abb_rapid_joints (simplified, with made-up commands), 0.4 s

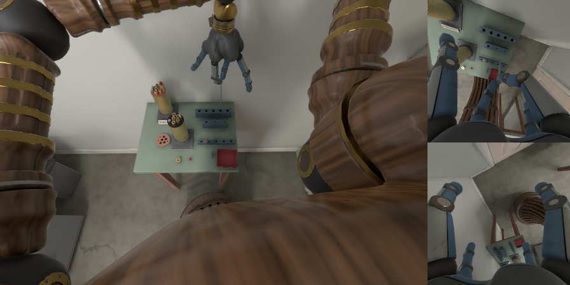R joints 30 107 84 117 72 87 -57, 108 -752 427, 0 0 -100, 0 100 0, 195, tips 0 -110 179, 109 0 179, 0 109 179, -109 0 179. L joints -2 97 -89 91 -82 91 45, 538 -237 372, -1 1 -100, 66 -75 -1, 6, tips 0 12 178, 123 0 175, 0 -13 178, -116 0 177. Torso joints 466. Base. Camera 94 -28 828, 39 -16 -91, -37 -93 0
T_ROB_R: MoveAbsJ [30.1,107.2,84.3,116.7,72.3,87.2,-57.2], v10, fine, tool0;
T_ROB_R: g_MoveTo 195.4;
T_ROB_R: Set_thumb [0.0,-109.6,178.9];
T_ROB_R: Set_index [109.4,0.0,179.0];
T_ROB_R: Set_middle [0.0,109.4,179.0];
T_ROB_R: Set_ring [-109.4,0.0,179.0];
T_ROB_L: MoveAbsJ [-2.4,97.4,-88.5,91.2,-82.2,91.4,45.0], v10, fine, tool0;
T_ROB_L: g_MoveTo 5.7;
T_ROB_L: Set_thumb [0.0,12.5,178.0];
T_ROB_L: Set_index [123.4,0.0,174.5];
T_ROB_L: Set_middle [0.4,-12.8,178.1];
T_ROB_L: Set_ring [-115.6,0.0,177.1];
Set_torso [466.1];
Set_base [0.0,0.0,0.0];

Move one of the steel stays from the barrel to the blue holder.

T_ROB_R: MoveAbsJ [30.0,107.2,84.3,116.8,72.3,87.3,-57.2], v10, fine, tool0;
T_ROB_L: MoveAbsJ [-6.7,93.7,-92.5,87.5,-86.1,87.8,44.7], v200, fine, tool0;
T_ROB_L: g_MoveTo 0.0;
T_ROB_L: Set_thumb [0.0,-3.2,168.3];
T_ROB_L: Set_index [128.8,0.0,170.6];
T_ROB_L: Set_middle [0.3,10.0,163.3];
T_ROB_L: Set_ring [-114.6,0.0,177.1];
Set_base [0.0,-0.1,0.0];
